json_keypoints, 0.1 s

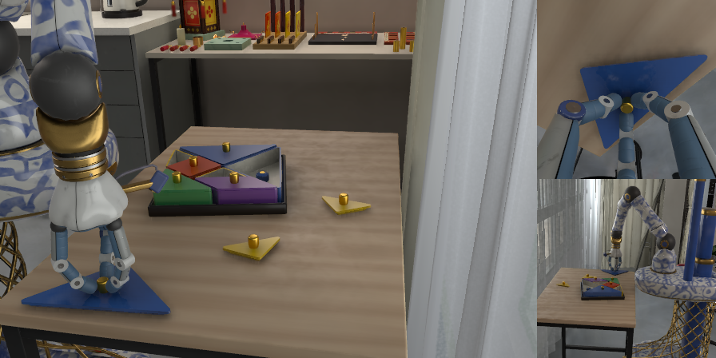R 359 -242 28, 0 0 -100, 21 -98 0, 15, tips 0 -15 146, 13 7 147, -13 7 147. Base. Camera 698 -759 409, -20 90 -40, 98 20 -3
{"arm": {"points": [359.1, -242.4, 147.8, 355.1, -225.1, 27.9, 362.2, -258.9, 27.7], "thumb": [0.0, -15.3, 146.2], "index": [13.4, 7.2, 146.8], "middle": [-13.4, 7.4, 146.7]}, "base": [0.0, 0.0, 0.000]}

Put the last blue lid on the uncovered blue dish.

{"arm": {"points": [359.3, -242.7, 147.7, 357.0, -232.6, 27.8, 361.1, -252.2, 27.7], "thumb": [0.0, -11.4, 147.2], "index": [10.4, 6.2, 146.8], "middle": [-10.5, 6.5, 146.8]}}
